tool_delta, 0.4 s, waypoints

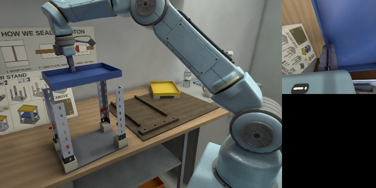R -264 160 654, 7 100 5, 59 0 -81, 2. Base. Camera 480, 0 38 93, 100 1 0

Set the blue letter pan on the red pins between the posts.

R493500518500500500498 B500500500
